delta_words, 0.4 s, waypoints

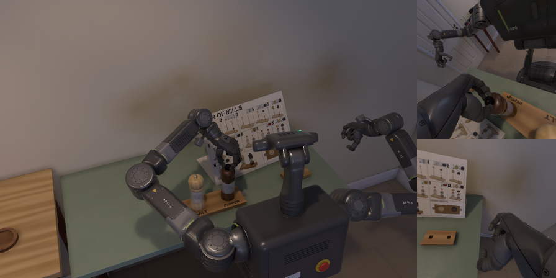R 536 989 1175, -39 92 -3, -6 0 100, 29, tips 16 17 107, 16 77 107, 6 43 74, -10 40 66, -21 40 59. L 53 972 1040, 0 100 0, -98 0 22, 15, tips 14 -32 124, 24 -62 126, 6 -62 125, -10 -40 63, -21 -39 57. Base. Camera 1164, -1 63 78, 100 2 0

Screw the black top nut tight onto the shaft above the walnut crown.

R right 0 tipaway 0t500500500i500500500m500500499r500500500l500500500 L away 1 cw 24 close 15t504475490i498515494m500511495r500500496l500499497 B500500500
